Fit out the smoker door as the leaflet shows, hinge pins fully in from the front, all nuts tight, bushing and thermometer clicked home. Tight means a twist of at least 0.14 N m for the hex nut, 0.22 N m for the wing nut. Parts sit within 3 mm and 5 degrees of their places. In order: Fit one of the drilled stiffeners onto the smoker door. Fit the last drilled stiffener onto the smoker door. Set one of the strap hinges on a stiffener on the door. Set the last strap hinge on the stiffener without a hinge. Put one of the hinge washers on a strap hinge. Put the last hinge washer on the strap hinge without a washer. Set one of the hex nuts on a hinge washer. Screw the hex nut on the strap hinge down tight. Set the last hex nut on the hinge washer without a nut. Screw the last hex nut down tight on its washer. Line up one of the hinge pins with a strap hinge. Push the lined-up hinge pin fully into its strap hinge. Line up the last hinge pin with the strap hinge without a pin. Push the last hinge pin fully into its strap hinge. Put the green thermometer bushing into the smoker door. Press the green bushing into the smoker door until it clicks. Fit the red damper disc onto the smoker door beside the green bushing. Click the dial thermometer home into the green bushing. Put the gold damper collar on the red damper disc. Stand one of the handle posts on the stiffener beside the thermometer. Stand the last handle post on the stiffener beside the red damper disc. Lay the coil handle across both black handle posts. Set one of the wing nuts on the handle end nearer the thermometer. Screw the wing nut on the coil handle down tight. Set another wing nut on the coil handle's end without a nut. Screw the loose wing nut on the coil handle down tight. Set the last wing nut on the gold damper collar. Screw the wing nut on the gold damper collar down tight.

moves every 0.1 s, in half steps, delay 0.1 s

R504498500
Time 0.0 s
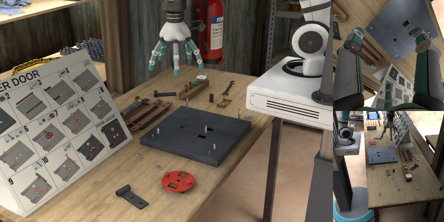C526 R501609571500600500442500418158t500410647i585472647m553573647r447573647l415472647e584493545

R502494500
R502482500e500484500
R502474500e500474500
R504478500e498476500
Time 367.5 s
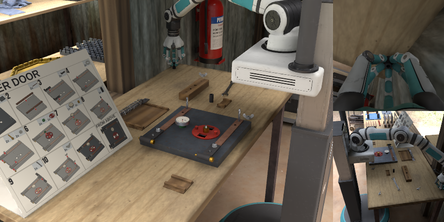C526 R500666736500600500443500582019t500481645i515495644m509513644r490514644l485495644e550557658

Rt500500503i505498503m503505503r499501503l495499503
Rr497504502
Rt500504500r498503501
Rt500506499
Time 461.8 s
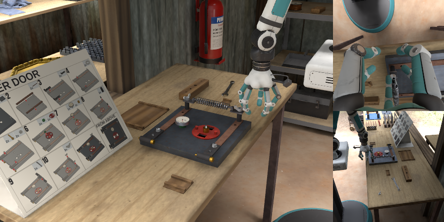C526 R574650561500600500400500503075t500457646i541487647m526535646r470541648l459487646e617494568

R468500473
R457500486r505496499
R455500506r504499500
R464500525
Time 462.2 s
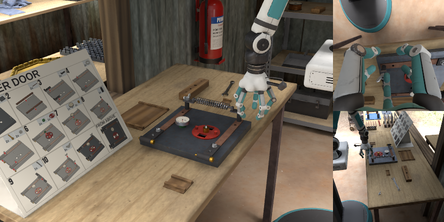C526 R567650556500600500400500503067t500457646i541487647m526535646r473528645l459487646e614496565

R478500540r501505501
R494500546r500508502
R514500543r498509502
R531500537r495508502
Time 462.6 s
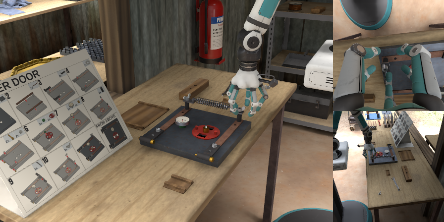C526 R563650564500600500400500503066t500457646i541487647m526535646r481531645l459487646e611497568

R542500520r493506502
R548498502r495503501
R544498482r497499500
R533498467r498495499
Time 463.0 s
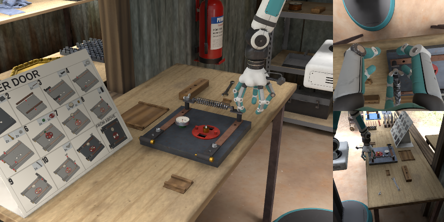C526 R571650567500600500400500503074t500457646i541487647m526535646r474543648l459487646e615495570

R516500459r500492499
R498500458r502491499
R479500464r504492499
R464498475r506495499
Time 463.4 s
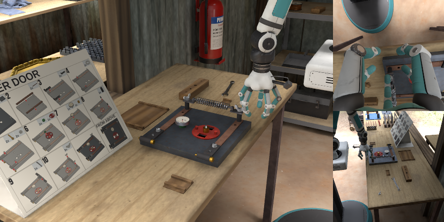C526 R573650558500600500400500503072t500457646i541487647m526535646r469535647l459487646e616495566

R456498494r505497499
R457500514
R467500531r502503500
R482500543r501506501
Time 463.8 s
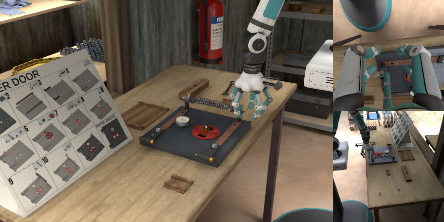C526 R564650558500600500400500503065t500457646i541487647m526535646r475526645l459487646e612497565

R502500546r500509502
R520500542r497509502
R536500529r494507502
R547500514r494505501
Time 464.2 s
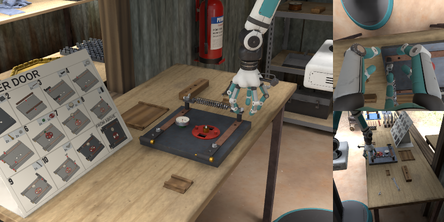C526 R565650566500600500400500503069t500457646i541487647m526535646r480537646l459487646e612497570

R549498494r496501501
R542498478
R525498462r499494500
R508500457r500492499
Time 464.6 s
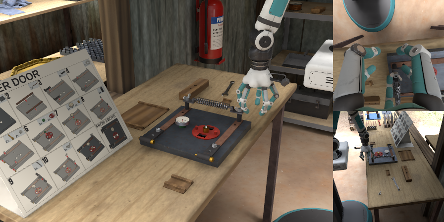C526 R574650564500600500400500503075t500457646i541487647m526535646r472543648l459487646e616495569

R489500459r502491499
R473498468r505493499
R459498482r506495499
R456500500
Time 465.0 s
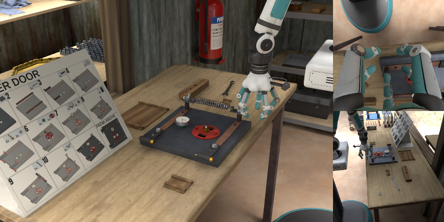C526 R570650556500600501400500503070t500457646i541487647m526535646r471531647l459487646e615495565

R462500521
R473500536r502504501
R490500545r501507501
R508500547r499509502
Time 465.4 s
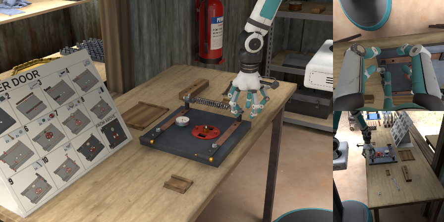C526 R563650561500600500400500503064t500457646i541487647m526535646r479528645l459487646e611497567

R527500538r495509502
R538500525r493506502
R527498512r494504501
R508492501r496500500
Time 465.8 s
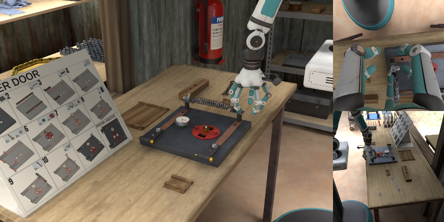C526 R568650567500600500400500503072t500457646i541487647m526535646r477541647l459487646e612496570

R494480496r497497500
R490470495r498495499
R494478497r499495499
Rr501496499
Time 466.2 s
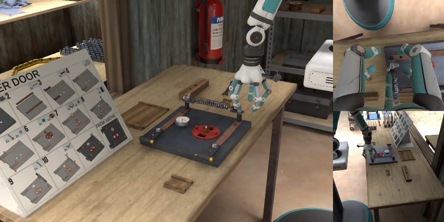C526 R566646567500600500400500503072t500457646i541487647m526535646r474538647l459487646e616495570

hold
hold
R485490509500504500500t500503500i497501500m498498500r501498500l503501500
R473484514500510500500t500506500i493502500m496495500r503496500l506502500
R477492514500508500500t500509500i491503500m494493500r505493500l509503500
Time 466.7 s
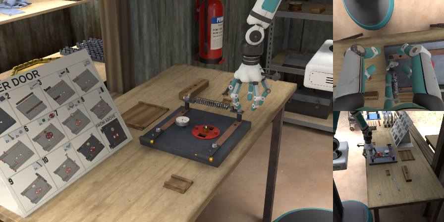C526 R565645567500600500400500504070t500458646i540487647m526534646r474535646l459487646e616494571

R485502509500504500500t500510500i489503500m493491500r506491500l511503500
R494502503500502500500t500510500i490503500m493491500r507491500l511503500
Rt500504500i495502500m498497500r506492500l504501500
Rt500504500i496501500m498496500r503497500l504501500
